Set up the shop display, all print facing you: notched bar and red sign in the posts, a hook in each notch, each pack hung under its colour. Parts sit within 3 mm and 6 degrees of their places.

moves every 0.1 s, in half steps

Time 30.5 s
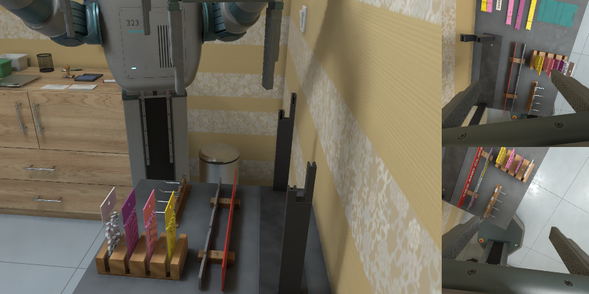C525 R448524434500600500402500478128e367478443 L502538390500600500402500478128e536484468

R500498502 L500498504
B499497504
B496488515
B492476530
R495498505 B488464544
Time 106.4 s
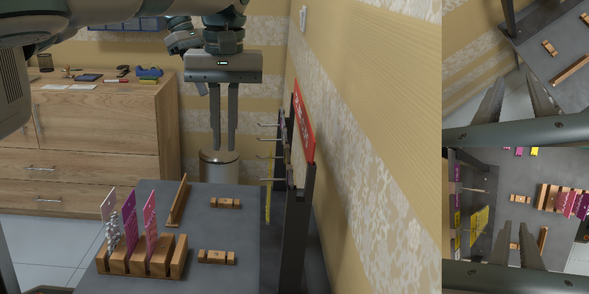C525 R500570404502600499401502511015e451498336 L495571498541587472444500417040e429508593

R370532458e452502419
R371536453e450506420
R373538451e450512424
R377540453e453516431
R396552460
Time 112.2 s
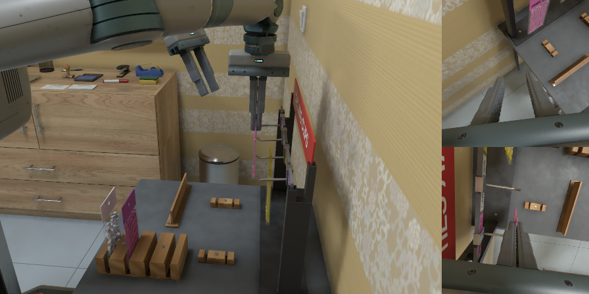C525 R522578449500600500401500511001e466507384 L495571498541587472444500417040e429508593

R512504497
R516508496
R522506495
R528504495
R528500495
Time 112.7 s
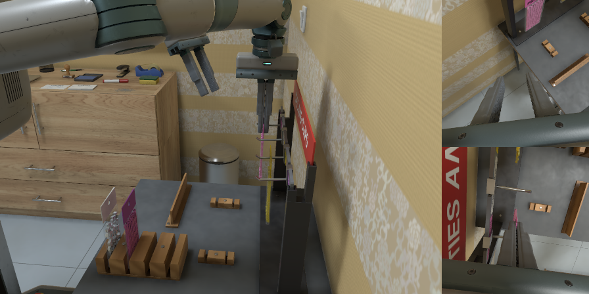C525 R527579448500600500401500511001e466509387 L495571498541587472444500417040e429508593

R526500495
R516498496
hold
hold
hold
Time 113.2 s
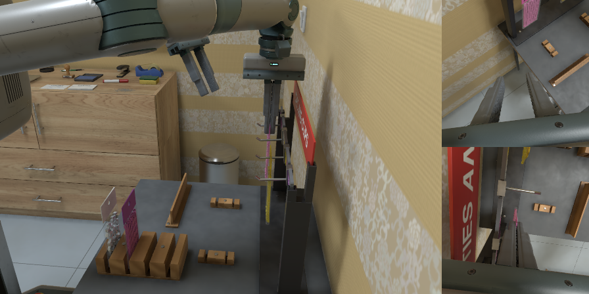C525 R530580448500600500401500511001e466510390 L495571498541587472444500417040e429508593

R498498498500500500514
hold
hold
hold
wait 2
R498478498
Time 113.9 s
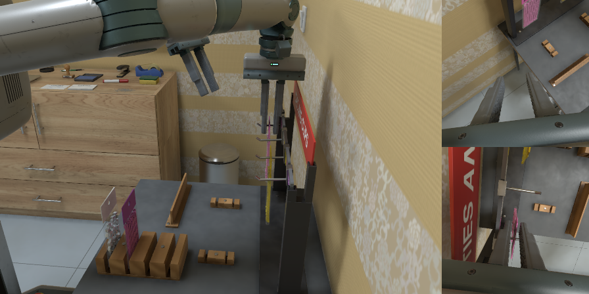C525 R530580448500600500401500511015e466510390 L495571498541587472444500417040e429508593

R496460499
R490442499
R476440499
R446452501
R415466500
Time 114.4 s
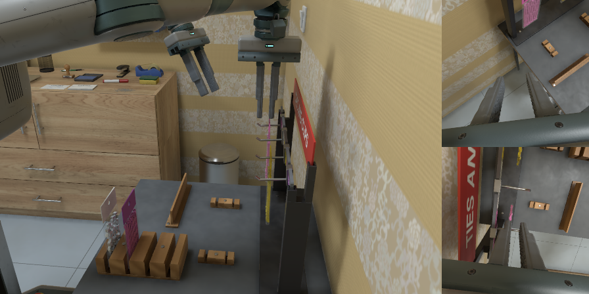C525 R525570449501600500401501511015e465505388 L495571498541587472444500417040e429508593

R389484485e488458417
R379494467
R380506440
R387512421500502502500
R396518408
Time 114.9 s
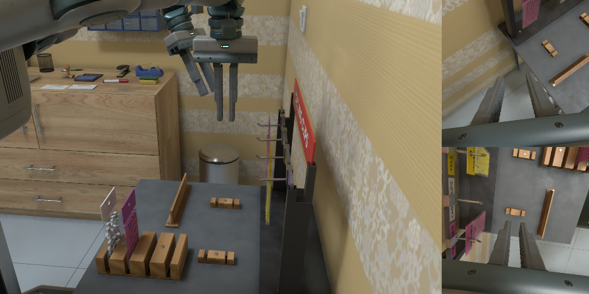C525 R502570439501600500401501511015e461497367 L494571498541587472444500417040e429508593

R399520402
R401520401
R401520401
R401520399
R401522399e451502393
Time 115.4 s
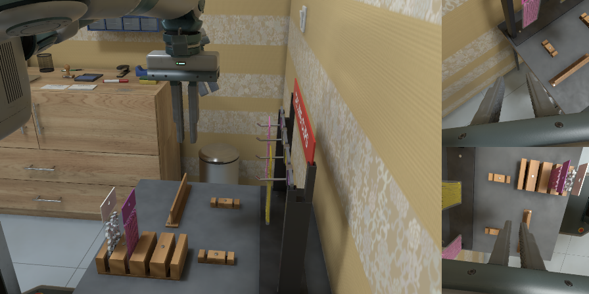C525 R482574420501600500401501511015e454496342 L495571498541587472444500417040e429508593

R401522399
R401522401
R403520403
R406524405
R421538419
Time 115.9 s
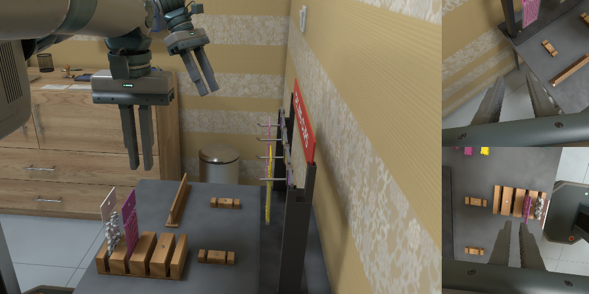C525 R463579400501600500401501511015e441497321 L495571498541587472444500417040e429508593

R440552439e465532446
R463560464e486534469
R482556484e501530488
R493538495
R496520499
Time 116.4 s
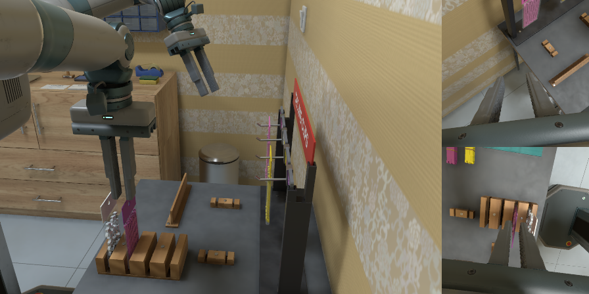C525 R457590394500600500401500511015e437503313 L495571498541587472444500417040e429508593

hold
hold
hold
hold
R498508498
R498518498
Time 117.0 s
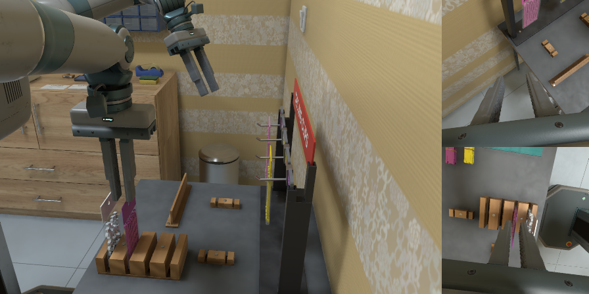C525 R457590394500600500401500511015e437504313 L495571498541587472444500417040e429508593

R498530498
R498534498
R498532498
R498526498
R498516498
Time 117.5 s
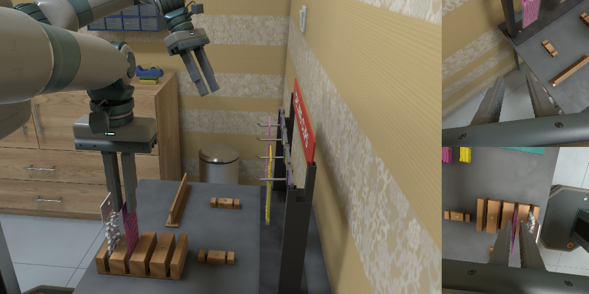C525 R457597393500600500401500512015e439508313 L495571498541587472444500417040e429508593

hold
R498502500
hold
R498500500500500500485
R498498498
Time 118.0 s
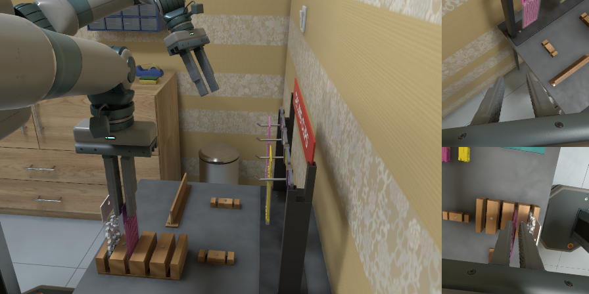C525 R457598394500600500401500511013e439509313 L495571498541587472444500417040e429508593

hold
hold
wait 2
R498480498
R500456498
R502426500e483452496
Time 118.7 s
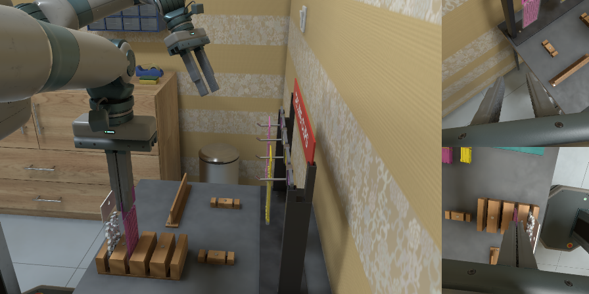C525 R457594393500600500401500512001e438508313 L495571498541587472444500417040e429508593

R508408499
R532410494
R561428490
R595452484
R619470481e519500520
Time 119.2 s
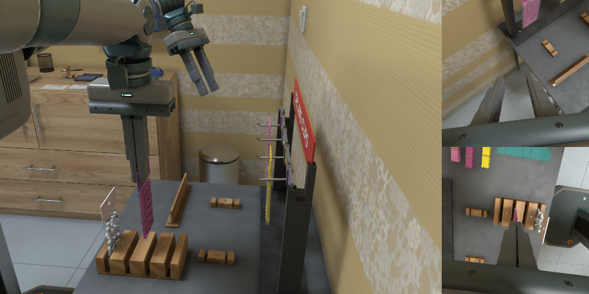C525 R468579392500600500401500511001e436500314 L494571498541587472444500417040e429508593

R634480477e528506529
R638482477e532506534
R638484477e540510543
R638488477e542514547
R631498480e545518551
